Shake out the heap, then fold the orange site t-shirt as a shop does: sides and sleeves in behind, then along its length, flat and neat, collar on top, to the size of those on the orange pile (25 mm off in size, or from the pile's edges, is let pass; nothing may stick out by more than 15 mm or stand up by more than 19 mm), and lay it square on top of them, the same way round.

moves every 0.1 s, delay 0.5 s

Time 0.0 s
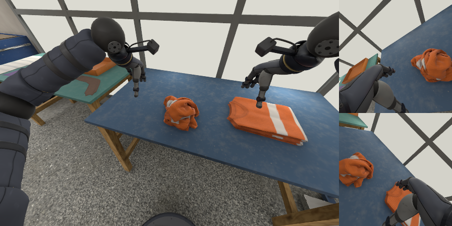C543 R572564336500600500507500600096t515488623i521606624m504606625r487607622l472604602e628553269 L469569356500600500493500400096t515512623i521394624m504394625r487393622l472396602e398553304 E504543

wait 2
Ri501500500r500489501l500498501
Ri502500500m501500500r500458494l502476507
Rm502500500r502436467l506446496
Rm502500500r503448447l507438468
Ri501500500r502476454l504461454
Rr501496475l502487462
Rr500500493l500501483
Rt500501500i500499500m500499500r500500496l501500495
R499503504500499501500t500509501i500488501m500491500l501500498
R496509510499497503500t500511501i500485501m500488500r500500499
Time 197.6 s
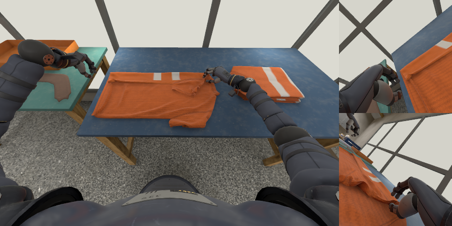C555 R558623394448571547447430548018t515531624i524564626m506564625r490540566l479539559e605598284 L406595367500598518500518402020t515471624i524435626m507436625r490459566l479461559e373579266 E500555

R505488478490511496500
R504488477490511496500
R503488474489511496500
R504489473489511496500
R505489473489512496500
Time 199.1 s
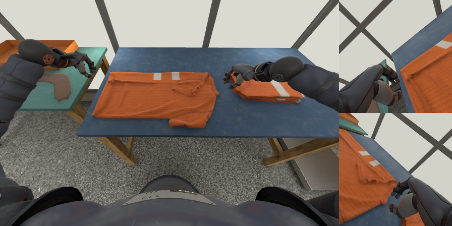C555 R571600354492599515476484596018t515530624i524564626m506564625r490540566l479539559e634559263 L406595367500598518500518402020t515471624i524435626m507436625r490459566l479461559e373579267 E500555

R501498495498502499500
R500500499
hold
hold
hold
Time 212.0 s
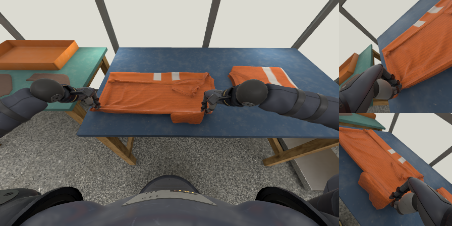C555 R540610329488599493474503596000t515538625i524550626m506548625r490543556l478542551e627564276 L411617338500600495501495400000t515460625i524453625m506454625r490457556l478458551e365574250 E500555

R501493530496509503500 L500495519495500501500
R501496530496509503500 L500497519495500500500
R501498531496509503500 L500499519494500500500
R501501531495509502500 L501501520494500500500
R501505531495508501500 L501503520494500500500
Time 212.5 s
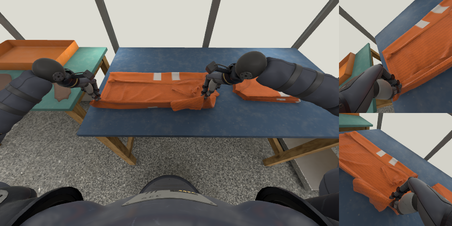C555 R540602344481597486489512599000t515538625i524550626m506548625r490543556l478542551e622560285 L411612347500599485501485401000t515460625i524453625m506454625r490457556l478458551e372580263 E500555

R500507531495507500500 L500505519494500500500m498515490
R500510529494507500500e480499518 L500506519494500500500
R500513528494507499500 L500508518493500501500
R501515528493507498500 L500510517493500501500
R500519526491507498500 L500511517493500500500
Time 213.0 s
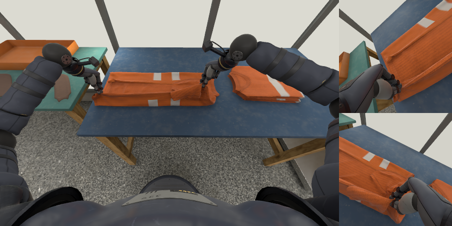C555 R540601361474595481504521598000t515538625i525550626m506548625r490543556l478542551e613561293 L411612358500596473500473404000t515460625i524453625m506454625r490457556l478458551e380582277 E500555

R500522523490506498500 L500513515492500500500
R500524521490505497500 L500515514492500500500
R500525520489504496500 L500516513492500500500
R500524518488504496500 L500515511492500500500
R500519513490503497500 L500511507494500501500
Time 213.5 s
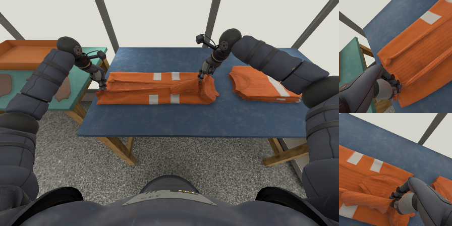C555 R540609376472592471517534593000t515538624i525550626m506548625r490543556l478542551e600562304 L411617367500592461500461408000t515460625i524453625m506454625r490457556l478458551e390582289 E500555

R501513508492502498500 L500506504496500501500
R501506503 L500502501498500500500
hold
L500500500
hold
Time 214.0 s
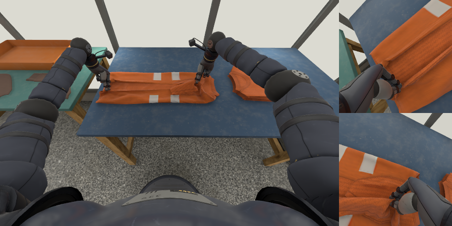C555 R540621385475585454525551582000t515538624i525550626m506548625r490543556l478542551e579564312 L411624372500585447500447415000t515460625i524453625m506454625r490457556l478458551e401579299 E500555

hold
hold
hold
R500500500499500500500 Lt505464482m498515490
Rt503525489i496489495m499492494r500499502l500499501 Lt503474488i496508496m499508494r500501502l500501501
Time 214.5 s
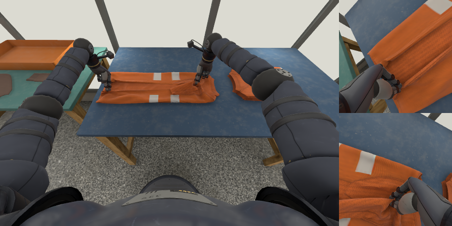C555 R540623386475584452526554580000t515538624i525550626m506548625r490543556l478542551e575565314 L411625373500584446500446416000t515460625i524453625m506454625r490457556l478458551e402578300 E500555

R500499500t501506497i499504500m500506498r500498506l500499503 Lt501495496i499494500m500493498r500502506l501502505
Rt500493500i499512500m500516500r500499506l501497506 Lt500510500i500486501m500484501r500503507l501503506
Rt500489500i500514500m500516500r500498508l501498507 Lt500513500i501484501m500483501r500501507l501502506
Rt500487501i499513499m500513501r500499505 Lt498516501i500486500m500484501l500501504
Rt500494500i500505499m500504500 Lt499507500i500494500m500494500r500499503l500500502
Rr500500501l500500501 Lt500501500m500499500r500500502l500500502
Rt500501500i500498500m500498500r500500501 Li500501500m500502500
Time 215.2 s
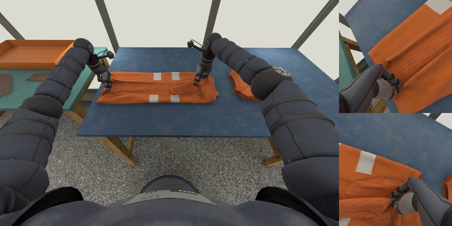C555 R540623386475583451526555579000t515540623i524555626m506554624r490541560l478540554e574564314 L411625373500584446500446416000t517459623i524446625m506447624r490460561l479460555e402578300 E500555

Li500501500
hold
hold
hold
R502497506 L500497506
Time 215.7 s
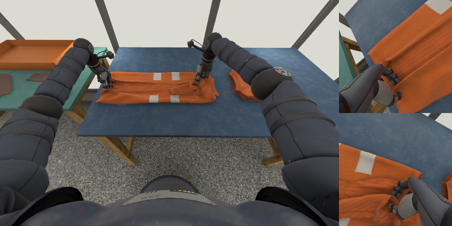C555 R540623386475583451527555579021t515529624i524565625m506565625r490540566l478539559e574564314 L411625373500584446500446416021t515471624i524435625m506435625r490460566l479461560e402578300 E500555

R505492511501499500500 L500492513
R506484513505496500500 L500485515504501500500
R508478512508494499500 L500478513508501500500
R509473508510493497500 L498472508510500500500
R508472505511492496500e525486494 L496471504511500500500
R509477501512491496500 L495474500512500500500e477500485
R510482497512492496500 L495477497513500500500
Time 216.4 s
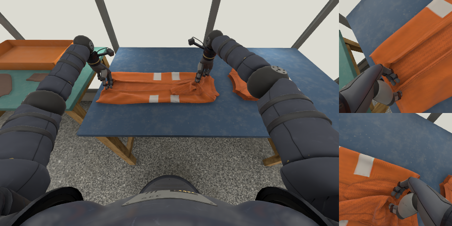C555 R542619389476585453524552582020t515529624i524564625m506564625r490540566l478539559e571562315 L411622377500585447500447415021t515471624i524435626m506435625r490460566l479461560e406575303 E500555

R510483495512492496500 L495477494513500500500
R511484493512492496500 L494478492512500499500
R511482494512492496500 L493477493512500499500
R510483495511492496500 L494478494511500500500
R508486496509493497500 L496481495509500500500
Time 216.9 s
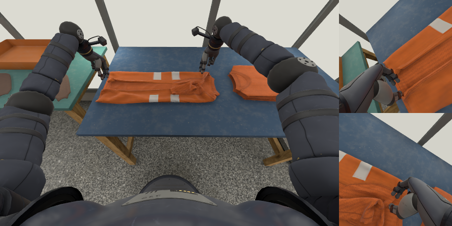C555 R547607392489594469514533594020t515529624i524564625m506564625r490540566l478539559e585555312 L409608380499594467500467406021t515471624i524435626m506435625r490460566l479461560e396574297 E500555

R506491497507495498500 L497486496507500500500
R503496498 L498494498
hold
L500500500
hold
